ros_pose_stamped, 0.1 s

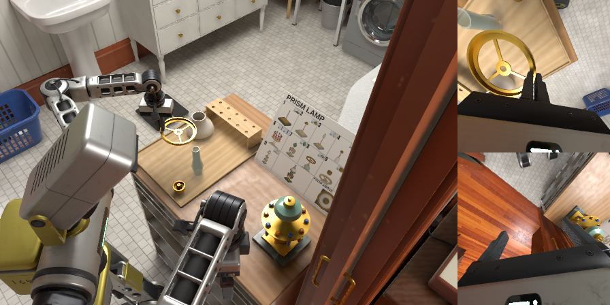R 388 -110 399, 0 0 -100, 0 100 0, 110. L 179 540 174, 1 1 -100, -99 14 -1, 5. Base. Camera 378 -453 1151, 3 66 -75, 100 -5 0
right_pose: {position: {x: 0.3881, y: -0.1095, z: 0.3985}, orientation: {x: 0.000, y: -1.000, z: 0.000, w: 0.000}}
right_gripper: {position: 0.1100}
left_pose: {position: {x: 0.1793, y: 0.5399, z: 0.1745}, orientation: {x: -0.655, y: 0.756, z: 0.000, w: 0.004}}
left_gripper: {position: 0.0045}
base: {forward: 0.0000, left: 0.0000, turn_left: 0.000}

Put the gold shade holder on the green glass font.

right_pose: {position: {x: 0.3886, y: -0.1096, z: 0.3985}, orientation: {x: -0.001, y: -1.000, z: 0.000, w: 0.000}}
left_pose: {position: {x: 0.2160, y: 0.5003, z: 0.2155}, orientation: {x: -0.655, y: 0.756, z: -0.009, w: 0.006}}
left_gripper: {position: 0.0001}
base: {forward: 0.0001, left: 0.0000, turn_left: 0.000}
